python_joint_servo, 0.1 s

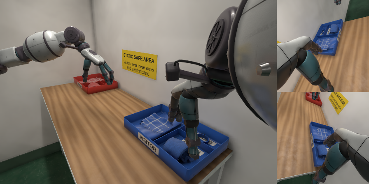R joints 75 70 -79 116 89 -49 -16, 561 -248 243, 0 0 -100, 52 85 0, 119, tips 21 -14 152, 30 130 154, 5 130 154. L joints 25 58 -14 117 76 -74 -17, 548 310 243, -1 0 -100, -64 77 0, 119, tips 21 14 151, 30 -130 153, 6 -130 155. Torso joints 568. Base. Camera 275 -446 477, 55 76 -36, 81 -58 1
right.servo_j([1.305, 1.220, -1.375, 2.029, 1.553, -0.857, -0.287])
right.gripper.move(0.119)
right.move_thumb(0.021, -0.014, 0.152)
right.move_index(0.030, 0.130, 0.154)
right.move_middle(0.005, 0.130, 0.154)
left.servo_j([0.428, 1.006, -0.252, 2.049, 1.319, -1.283, -0.302])
left.gripper.move(0.119)
left.move_thumb(0.021, 0.014, 0.151)
left.move_index(0.030, -0.130, 0.153)
left.move_middle(0.006, -0.130, 0.155)
torso.move(0.568)
base.move(0.000, 0.000, 0.000)

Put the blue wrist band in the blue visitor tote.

finish()
